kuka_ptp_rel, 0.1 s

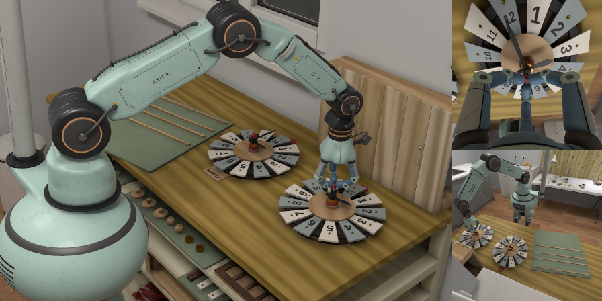R joints 19 54 74 2 48 109, 579 -202 93, 0 0 -100, -63 -78 0, 9, tips 0 -13 132, 11 6 132, -11 5 132. Torso joints 318. Base. Camera -432 -1060 974, 52 68 -51, 79 -61 0

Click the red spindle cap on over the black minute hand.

PTP_REL {A1 -0.03, A2 -0.18, A3 0.80, A4 -0.12, A5 -1.06, A6 0.09}
GRIP(0.0)
